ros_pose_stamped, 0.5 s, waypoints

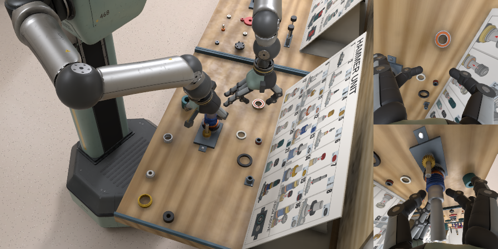R 468 44 894, -9 40 -91, -98 -18 2, 40, tips 0 -30 145, 23 77 145, 0 28 147, -23 79 145. L 542 189 877, 1 0 -100, 78 63 0, 51, tips 0 36 135, 23 -99 133, 0 -33 137, -23 -101 130. Camera 1014 -663 1945, -42 46 -78, 74 67 0
right_pose: {position: {x: 0.4676, y: 0.0439, z: 0.8942}, orientation: {x: -0.749, y: 0.627, z: 0.170, w: 0.128}}
right_gripper: {position: 0.0402}
right_thumb: {thumb_x: 0.0000, thumb_y: -0.0296, thumb_z: 0.1449}
right_index: {index_x: 0.0230, index_y: 0.0773, index_z: 0.1453}
right_middle: {middle_x: 0.0000, middle_y: 0.0283, middle_z: 0.1466}
right_ring: {ring_x: -0.0230, ring_y: 0.0789, ring_z: 0.1448}
left_pose: {position: {x: 0.5420, y: 0.1890, z: 0.8765}, orientation: {x: 0.431, y: 0.902, z: 0.001, w: 0.003}}
left_gripper: {position: 0.0515}
left_thumb: {thumb_x: 0.0000, thumb_y: 0.0361, thumb_z: 0.1354}
left_index: {index_x: 0.0230, index_y: -0.0987, index_z: 0.1326}
left_middle: {middle_x: 0.0000, middle_y: -0.0331, middle_z: 0.1367}
left_ring: {ring_x: -0.0230, ring_y: -0.1007, ring_z: 0.1301}

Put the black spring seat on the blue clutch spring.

right_pose: {position: {x: 0.4743, y: -0.0186, z: 0.9232}, orientation: {x: -0.733, y: 0.658, z: 0.134, w: 0.109}}
right_gripper: {position: 0.0546}
right_thumb: {thumb_x: 0.0000, thumb_y: -0.0370, thumb_z: 0.1449}
right_index: {index_x: 0.0230, index_y: 0.0976, index_z: 0.1336}
right_middle: {middle_x: 0.0000, middle_y: 0.0347, middle_z: 0.1466}
right_ring: {ring_x: -0.0230, ring_y: 0.0970, ring_z: 0.1339}
left_pose: {position: {x: 0.5796, y: 0.1603, z: 0.8684}, orientation: {x: 0.373, y: 0.928, z: 0.000, w: 0.002}}
left_gripper: {position: 0.0547}
left_thumb: {thumb_x: 0.0000, thumb_y: 0.0372, thumb_z: 0.1338}
left_index: {index_x: 0.0230, index_y: -0.1022, index_z: 0.1297}
left_middle: {middle_x: 0.0000, middle_y: -0.0358, middle_z: 0.1353}
left_ring: {ring_x: -0.0230, ring_y: -0.1020, ring_z: 0.1298}
